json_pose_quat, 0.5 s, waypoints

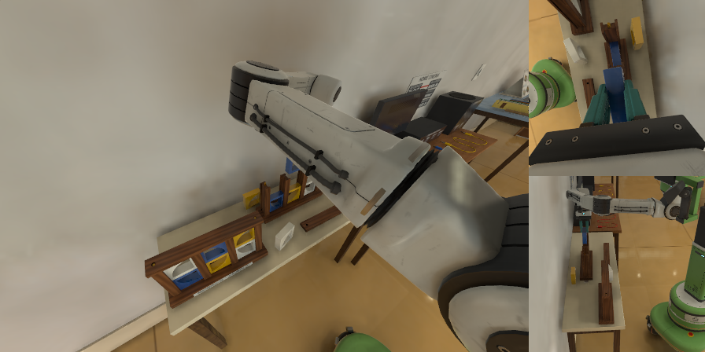R 654 -407 275, 18 34 -92, 87 -49 0, 26. Base. Head -60 41. Camera 485 122 642, 38 -65 -66, -86 -50 0
{"arm": {"position": [0.654, -0.407, 0.275], "rotation": [0.101, -0.846, -0.497, -0.168], "gripper": 0.026}, "base": [0.000, 0.000, 0.000], "head": [-1.043, 0.719]}

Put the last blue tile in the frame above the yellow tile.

{"arm": {"position": [0.654, -0.406, 0.238], "rotation": [0.104, -0.847, -0.495, -0.163], "gripper": 0.001}, "head": [-1.041, 0.719]}
